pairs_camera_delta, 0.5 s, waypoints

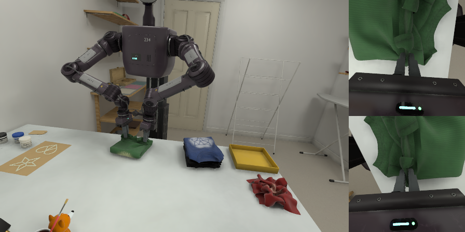R -289 115 1069, 4 95 30, -29 30 -91, 6. L -168 136 1039, -19 91 36, 28 -30 91, 7. Base. Camera 548, 7 -94 -34

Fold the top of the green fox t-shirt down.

R: position x=+1 y=+2 z=+2 rotation rx=+0.2 ry=+0.0 rz=-0.1 grip=+1 | L: position x=+1 y=+2 z=+1 rotation rx=+0.2 ry=+0.0 rz=+0.0 grip=+1 | base forward=+0 left=+0 turn_left=-0.1
